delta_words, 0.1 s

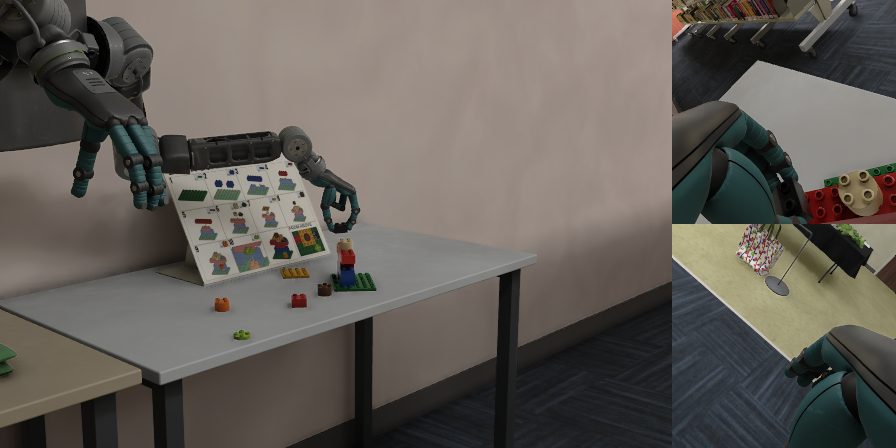R -243 170 1009, 0 100 0, 85 0 -52, 96, tips 15 -12 123, 21 106 124, 4 106 125, -13 107 122. L 9 437 2119, 1 100 0, -91 1 -42, 26, tips 15 -25 124, 23 -66 126, 6 -67 125, -10 -43 56. Base. Camera 1308, 0 20 98, 100 0 0

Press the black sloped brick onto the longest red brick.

R right 0 L right 5 down 7 near 3 cw 8 close 15t502478494i499511497m500510496r500500500 B500500500
